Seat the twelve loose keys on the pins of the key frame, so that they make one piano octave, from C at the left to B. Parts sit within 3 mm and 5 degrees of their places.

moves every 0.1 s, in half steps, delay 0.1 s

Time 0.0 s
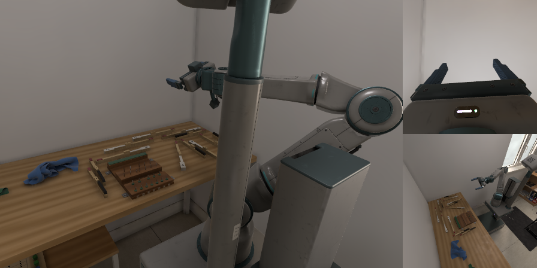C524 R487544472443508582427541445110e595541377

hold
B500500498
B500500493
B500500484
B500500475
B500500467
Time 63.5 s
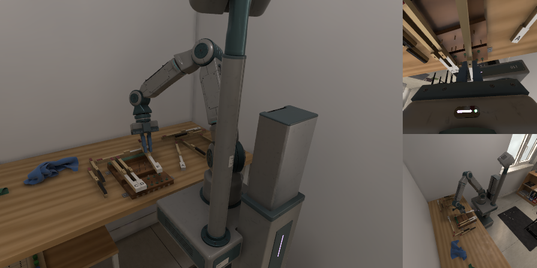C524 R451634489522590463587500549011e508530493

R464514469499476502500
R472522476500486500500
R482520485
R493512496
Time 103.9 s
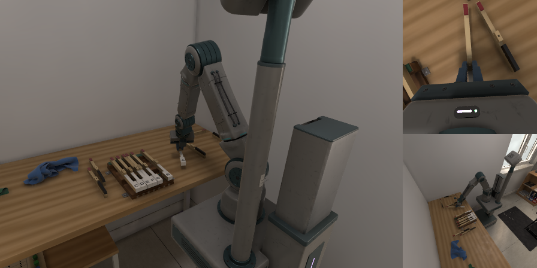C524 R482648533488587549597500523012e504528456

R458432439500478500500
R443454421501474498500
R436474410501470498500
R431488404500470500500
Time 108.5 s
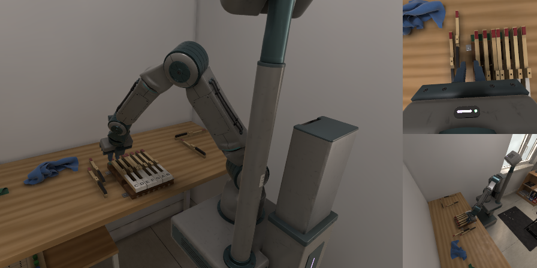C524 R416635475468586541578500562019e492528416

R436536472
R463538483
R485536495
R498522499
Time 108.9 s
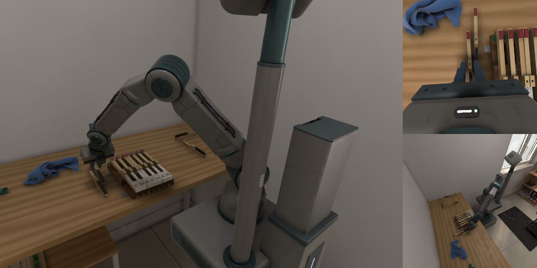C524 R402642469467585541578500563019e482537412

R500510500
hold
hold
R502500501
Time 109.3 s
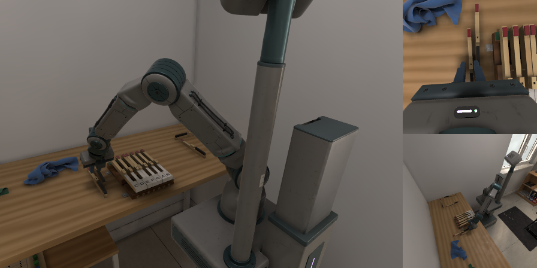C524 R402645468467585541578500563019e480538412

hold
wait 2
R498520506500502500503
R497540509502504501500
R497548509
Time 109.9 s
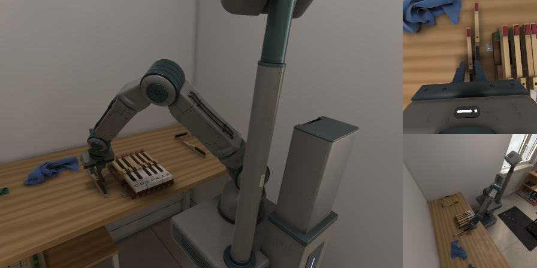C524 R402648469467585541578500562022e479539412

R497538503
R500528500
R500520500
R501518498
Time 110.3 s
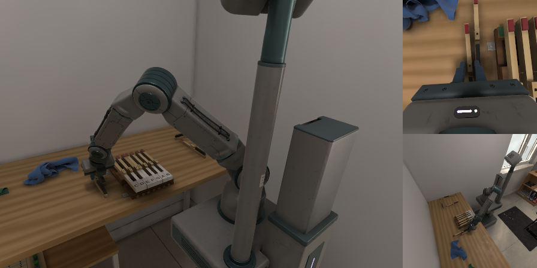C524 R401654470467584543579500561022e474544411

hold
hold
R502518501496500499478
hold
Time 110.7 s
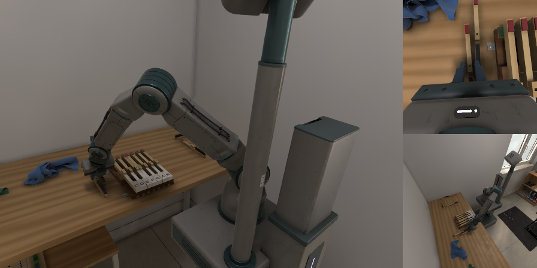C524 R401654470467584543579499561022e474545410

hold
hold
R504506499
R504484499
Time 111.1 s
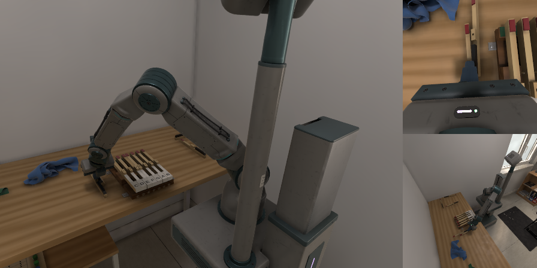C524 R401654470466584543579501562000e474544410

R506454502499500497500
R507424504
R520418509
R540422518
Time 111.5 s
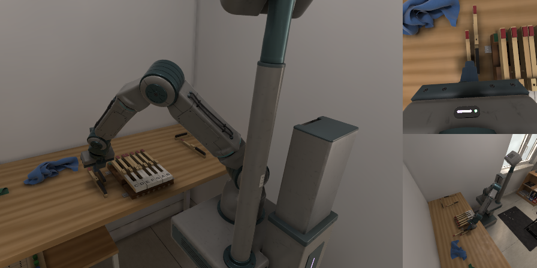C524 R402643470467585542579500562000e479539412

R564440528
R583466537
R586492540
R578506537
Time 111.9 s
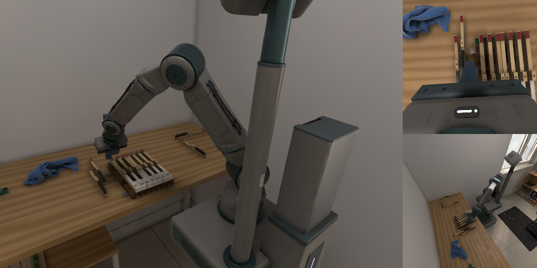C524 R416633477467585542579500562000e492529415

R559516526
R535524514
R516522508
R506514502
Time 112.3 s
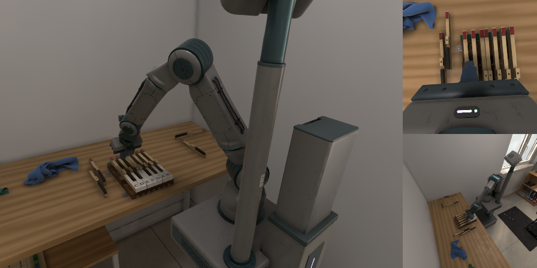C524 R427637481467585542579500562000e496526419

R502506501
hold
hold
hold
R489486494500500500518
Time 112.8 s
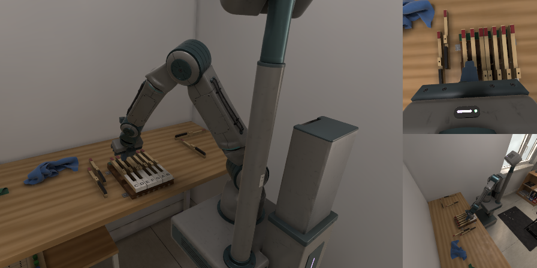C524 R427638482467585542579500561000e495526419

R477476488
R455478476
R433490466
R416504456500498500500
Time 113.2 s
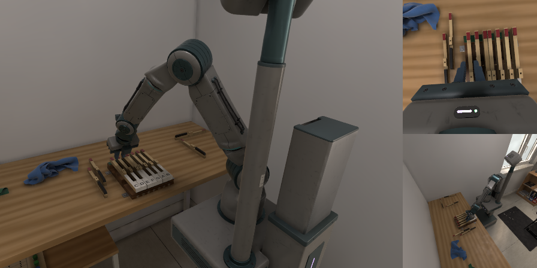C524 R422634479467585542579500561018e495526417

R411512452
R426528462500498500500
R448542474
R473544486
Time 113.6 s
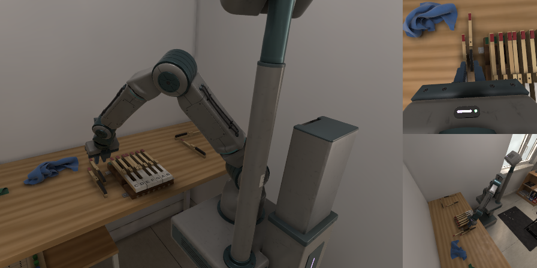C524 R405637470467585542578500562018e485533412

R491536495
R500522500
R502510501
hold
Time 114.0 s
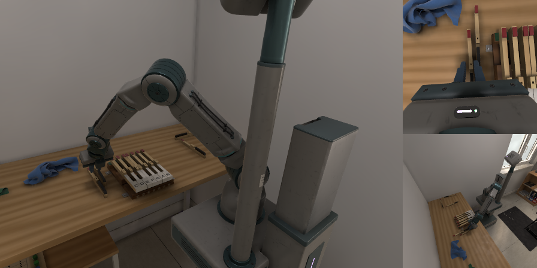C524 R402644468467585542578500562018e480538411

R500502500
hold
hold
hold
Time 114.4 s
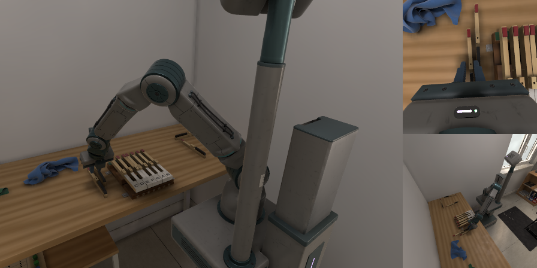C524 R401645469467585542578500562018e480539411

R499520504500500500503
R497540508500502500500
R497546508
R499538504
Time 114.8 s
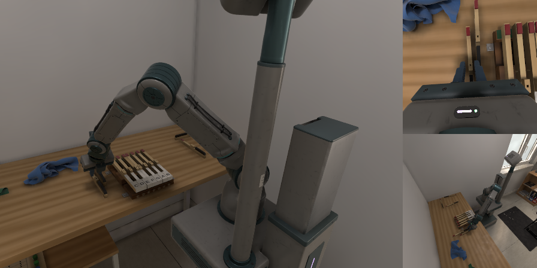C524 R401650470467585542579500562021e477541411

R502528501
R502522501
hold
hold
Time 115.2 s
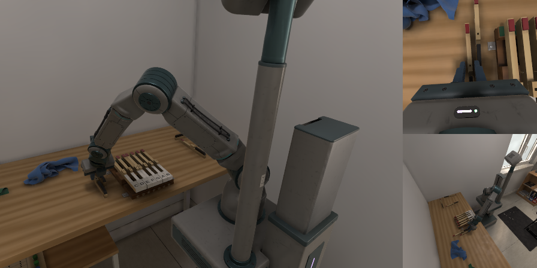C524 R401654470467584543579500562021e474544411

R500518500498500499479
hold
hold
R502514501
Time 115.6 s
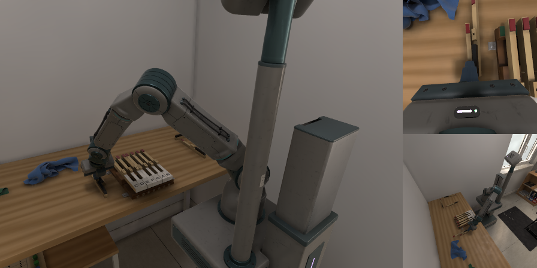C524 R401654470467584543579500562000e474545410

R502510501
R502492501
R504468501
R505436504
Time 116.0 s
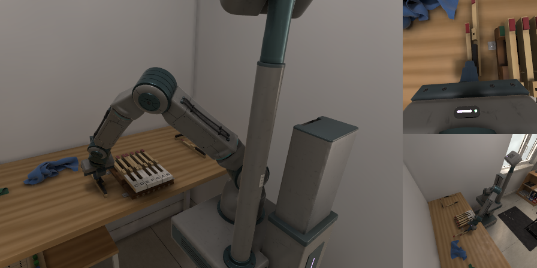C524 R401653470467585542579500562000e474544410

R511418506
R529418514
R551430524
R575454534
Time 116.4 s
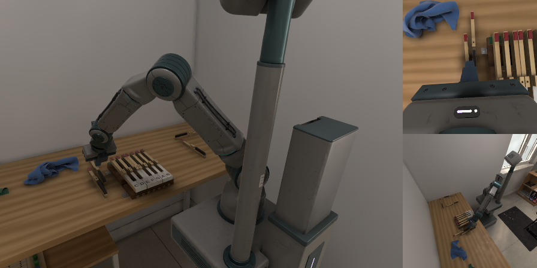C524 R405637472467585542579500562000e483535413

R588480539
R584500537
R569510532
R545520522
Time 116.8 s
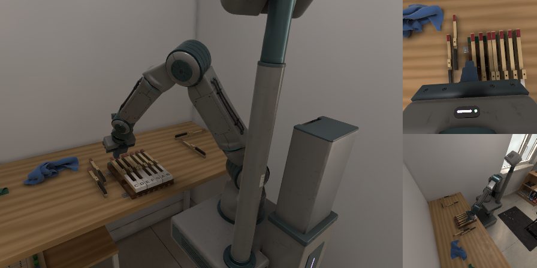C524 R422634479467585542579500562000e495526417

R525524513
R509518505
hold
R500502500
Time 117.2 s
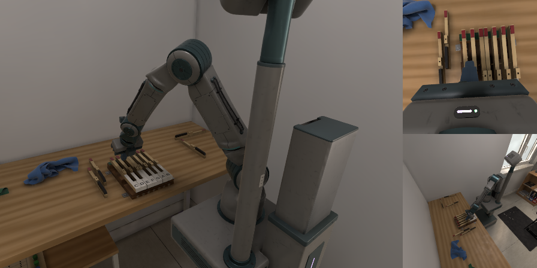C524 R427638482467585542579500562000e496526419

R500502500
hold
hold
hold
R489486494500500500518
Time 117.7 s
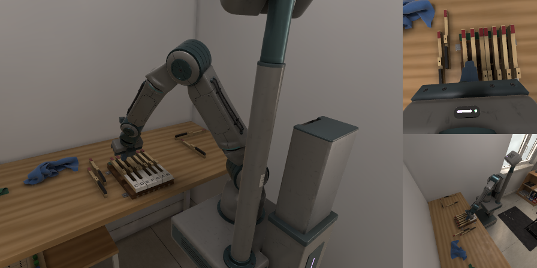C524 R427638482467585542579500562000e495526419

R477474488
R453478476
R433492466
R415504458
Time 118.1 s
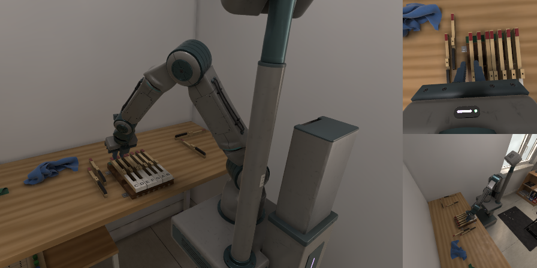C524 R420634478467585542579500562018e495526417

R412512455500498500500
R428528463
R448542474
R473544486
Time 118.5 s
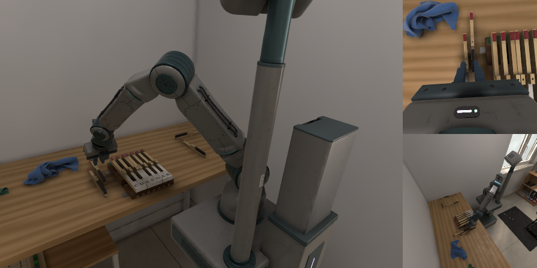C524 R404638470467585542578500562018e485533412

R491536495
R500522500
R500510500
hold
